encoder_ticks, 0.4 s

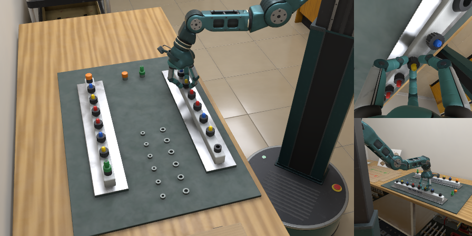R joints 54 34 56 11 -62 159, 387 -409 940, -14 10 -98, -80 57 18, 27, tips 0 -21 152, 19 11 153, -20 11 153. Torso joints 840. Base. Camera 1406 199 1804, -64 -40 -66, -54 84 0
2665,2439,2686,2168,1339,3852,27,0,-21,152,19,11,153,-20,11,153,840,0,0,2048

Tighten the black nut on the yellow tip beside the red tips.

2685,2484,2606,2372,1162,3257,35,0,-25,151,22,13,152,-23,13,152,840,0,0,2048
